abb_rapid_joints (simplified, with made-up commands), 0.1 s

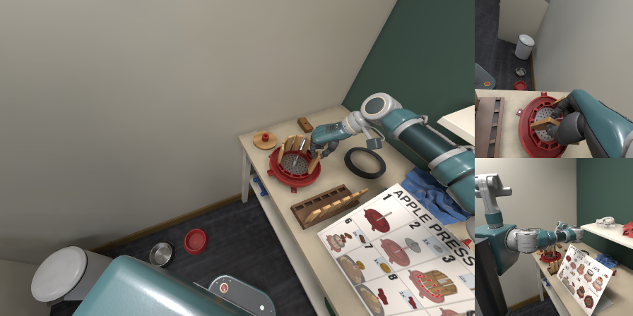R joints 77 34 -83 71 109 -72 -67, 591 -81 186, 1 -7 -100, -13 99 -8, 0, tips 15 36 124, 17 56 126, 6 45 62, -10 42 56, -22 42 51. Torso joints 778. Base. Camera 123 25 691, 55 23 -80, 39 -92 0
MoveAbsJ [76.9,34.0,-82.7,70.9,109.5,-71.6,-66.9], v10, fine, tool0;
g_MoveTo 0.0;
Set_thumb [14.8,36.0,124.2];
Set_index [16.7,55.8,125.8];
Set_middle [6.3,45.3,62.4];
Set_ring [-10.2,42.2,56.1];
Set_little [-22.0,41.8,50.9];
Set_torso [777.7];
Set_base [0.0,0.0,0.0];

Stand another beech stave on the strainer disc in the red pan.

MoveAbsJ [77.1,27.9,-83.4,65.2,112.0,-76.0,-76.5], v300, fine, tool0;
Set_thumb [16.8,50.1,119.8];
Set_index [18.4,40.2,119.6];
Set_middle [6.3,45.3,62.2];
Set_ring [-10.1,43.2,55.6];
Set_little [-21.7,42.2,51.0];
Set_torso [779.4];
